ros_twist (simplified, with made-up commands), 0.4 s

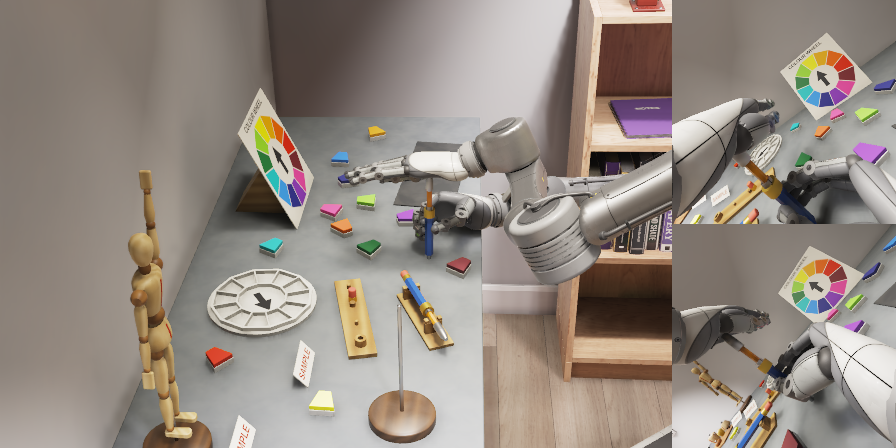R 635 17 67, 32 95 5, 94 -32 8, 8, tips 16 38 134, 24 62 136, 7 61 136, -11 61 131. L 686 6 99, 44 7 -89, -89 -9 -45, 38, tips 30 -104 101, 29 -152 109, 4 -166 110, -19 -156 105. Base. Camera 400 1544 1025, 22 -82 -52, -97 -23 -5

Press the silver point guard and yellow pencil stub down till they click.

right_twist: {linear: {x: 0.001, y: 0.000, z: -0.001}, angular: {x: 0.00, y: 0.00, z: 0.00}}
right_gripper: {position: 0.000}
right_thumb: {thumb_x: 0.000, thumb_y: 0.000, thumb_z: 0.000}
right_index: {index_x: 0.000, index_y: 0.000, index_z: 0.000}
right_middle: {middle_x: 0.000, middle_y: 0.000, middle_z: 0.000}
right_ring: {ring_x: 0.000, ring_y: 0.000, ring_z: 0.000}
left_twist: {linear: {x: 0.001, y: -0.002, z: 0.031}, angular: {x: 0.00, y: 0.00, z: 0.00}}
left_gripper: {position: 0.038}
left_thumb: {thumb_x: 0.000, thumb_y: 0.000, thumb_z: 0.000}
left_index: {index_x: 0.000, index_y: 0.000, index_z: 0.000}
left_middle: {middle_x: 0.000, middle_y: 0.000, middle_z: 0.000}
left_ring: {ring_x: 0.000, ring_y: 0.000, ring_z: 0.000}
cmd_vel: {linear: {x: 0.000, y: 0.000}, angular: {z: 0.000}}
